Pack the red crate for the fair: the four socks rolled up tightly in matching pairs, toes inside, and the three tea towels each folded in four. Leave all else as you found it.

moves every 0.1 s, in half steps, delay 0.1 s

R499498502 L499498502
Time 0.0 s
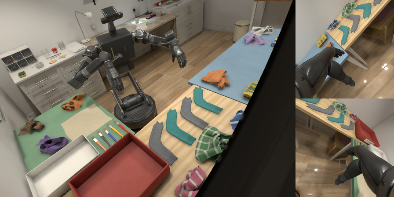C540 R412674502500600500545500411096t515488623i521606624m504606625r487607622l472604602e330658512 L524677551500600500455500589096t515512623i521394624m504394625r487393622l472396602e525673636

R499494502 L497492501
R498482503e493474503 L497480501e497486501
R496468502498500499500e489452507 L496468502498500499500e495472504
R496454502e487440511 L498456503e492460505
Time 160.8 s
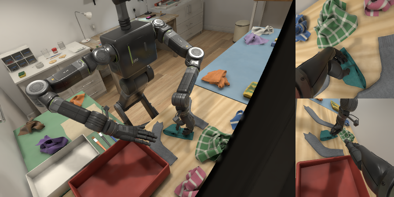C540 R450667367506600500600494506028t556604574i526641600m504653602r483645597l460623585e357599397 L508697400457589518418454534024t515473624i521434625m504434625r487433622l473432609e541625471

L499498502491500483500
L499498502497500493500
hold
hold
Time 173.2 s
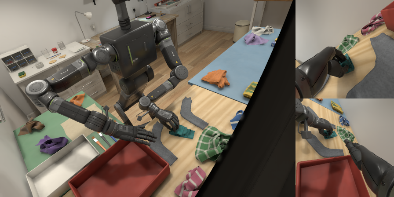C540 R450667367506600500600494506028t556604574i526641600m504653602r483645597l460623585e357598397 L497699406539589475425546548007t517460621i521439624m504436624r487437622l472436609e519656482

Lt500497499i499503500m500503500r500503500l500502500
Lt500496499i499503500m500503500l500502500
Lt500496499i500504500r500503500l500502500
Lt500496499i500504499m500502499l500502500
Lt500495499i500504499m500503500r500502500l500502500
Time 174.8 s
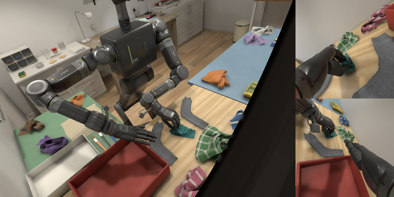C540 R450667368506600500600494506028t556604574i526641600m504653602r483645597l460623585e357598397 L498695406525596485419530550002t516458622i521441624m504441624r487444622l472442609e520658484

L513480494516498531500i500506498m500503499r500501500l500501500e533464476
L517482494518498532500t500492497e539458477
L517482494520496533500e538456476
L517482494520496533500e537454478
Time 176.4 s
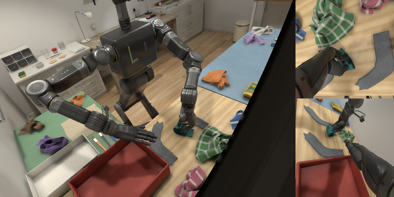C540 R450667367506600500600494506028t556604574i526641600m504653602r483645597l460623585e357599397 L508688402439574529433433531001t516458623i521442624m504442624r487445622l472443609e540631473

hold
hold
L509500501501498503500
L518502497502498504500e500488493
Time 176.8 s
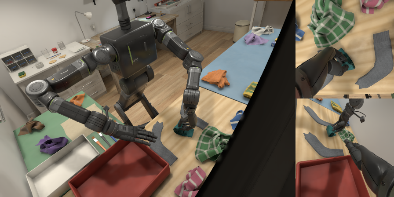C540 R450667367506600500600494506028t556604574i526641600m504653602r483645597l460623585e357598397 L508688401438573529434432531001t516458623i521442624m504442624r487445622l472443609e539631473

L522504495502498504500e499484490
L520506494502498504500e495486490
L520508494e493488489
L520508494501500503500e491488488
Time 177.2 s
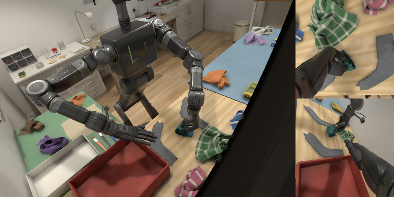C540 R450667367506600500600494506028t556604574i526641600m504653602r483645597l460623585e357598397 L512690400436571530435429528001t516458623i521442624m504442624r487445622l472443609e539629472

L517510494500500500500e492490490
L519512492498500496500e492490493
L520514494497500493500
L519516495497500493500
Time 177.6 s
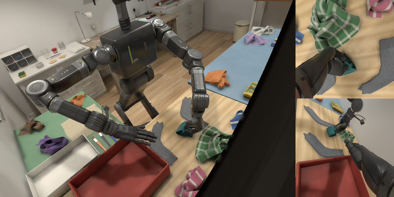C540 R450667367506600500600494506028t556604574i526641600m504653602r483645597l460623585e357598397 L516692398436571530435429528001t516458623i521442624m504442624r487445622l472443609e538626470

L511512497497500493500t500497498i500503499m500501500r500498500l500498500
L505506499t500506501i500497501m500496501r500493500l500493500
Lt499511502i500494501m500494501r500492499l501492500
L501498503498500499500t499512502i500493501m500494501r500492500l500492500
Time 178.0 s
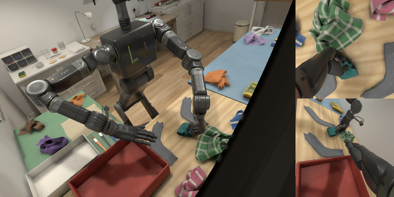C540 R450667367506600500600494506028t556604574i526641600m504653602r483645597l460623585e357598397 L519695397439574528433432530003t516460622i521442624m504442625r487443622l472441609e537626469

L503498502495500492500
L506498501494498487500t500504500i500498500l500498500
L507496500492500486500t500501500r500499500
L507496500492500486500t500502500i500499500m500498500r500498500l500498500
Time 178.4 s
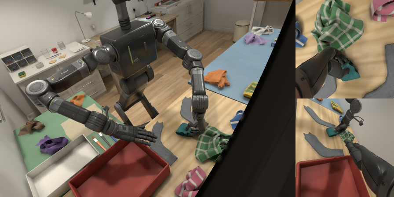C540 R450667367506600500600494506028t556604574i526641600m504653602r483645597l460623585e357598397 L520695396442577526429437531020t515471624i521435625m504436625r487435622l472433609e538627470

L504496500492500481500l500498500
L501494503492500479500t500502500i500498500m500497500r500497500l500497500
L498492503490502478500t500502500i500497500l500497500
L501490503488502477500m500498500r500498500
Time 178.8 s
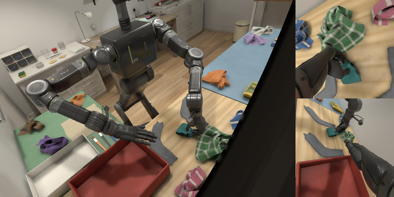C540 R450667367506600500600494506028t556604574i526641600m504653602r483645597l460623585e357598397 L521695396453586521422448535024t515473624i521434625m504434625r487433622l472431609e541626471

L501492503488502477500t500503500i500497500m500497500r500497500l500497500
L499492502490502478500
hold
L499496502498500496500
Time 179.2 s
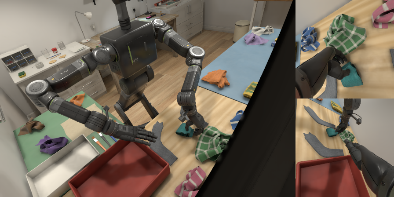C540 R450667367506600500600494506028t556604574i526641600m504653602r483645597l460623585e357598397 L522694395469594515415465539029t514475624i521431625m504431626r487430622l472428609e542625472

L501498503
hold
Ri501500500
Rt510492504i499495505m500498502r500500501
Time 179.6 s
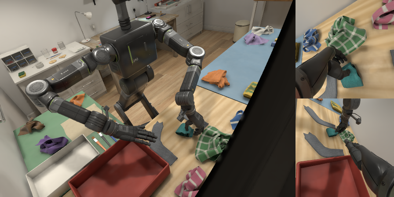C540 R450667367506600500600494506028t556604574i526641600m504653602r483645597l460623585e357598397 L522694395470595514414467540031t514476624i521430625m504430626r487429622l472428609e543625472

Rt522469519i497485513m500488511r501495506l501499502
Rt515439537i496477518m500472519r502487512l503497505
Rt483416545i496478514m499468518r504472520l507491511
Rt445412533i498481510m499470513r504475516l510484515
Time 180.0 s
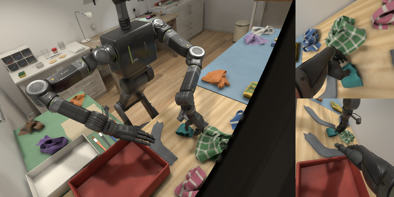C540 R450667367506600500600494506048t577565600i523621617m505634617r484636606l462621588e357598397 L522694395470594514414467540031t514476624i521430625m504430626r487429622l472428609e543625472

Rt448441515m500481506l508488510
Rt463467500m500487502r501486505l504493506
Rl502497502
Rt492498499i500497501m500494500r500491502l502495504 L501496503t501503500i500497500m500498500r500498500l500498500
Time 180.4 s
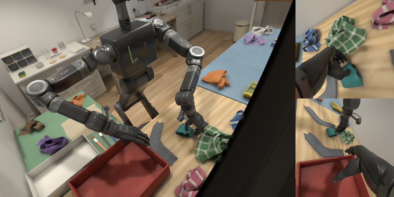C540 R450667367506600500600494506096t521491624i521606624m504608625r487611620l470608600e357598397 L521694395470594514414467540031t514476624i521430625m504430626r487429622l472428609e543625472

R502498504500504500500t496504501m500498500r500494501l502495503 L500482504498502496500t501505500i500495500m500496500r500496500l500495500e505484499
R506498506500506500500t498510503i499495502m500497501 L499468509496504491500l500496500
R510498511499506502500t499501500i500498501m500498500l500498501 L502460513495506490500
R513496513500506500500m500498500 L501462517496506491500t500501500
